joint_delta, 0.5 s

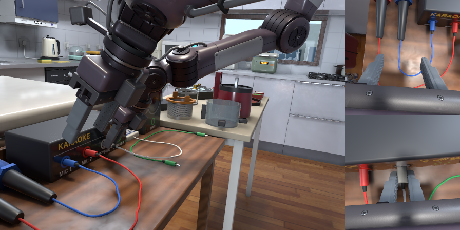R joints 22 3 -50 59 8 -52 45, 566 -16 48, 50 -1 -87, -2 -100 0, 16. L joints -7 35 -22 111 -25 -60 60, 463 202 156, 50 -1 -87, -2 -100 0, 60. Torso joints 865. Base. Camera 196 529 283, 35 -91 -23, -93 -37 7

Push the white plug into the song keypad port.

R498501498503501498500521 L500500500499500500500500 B500500500
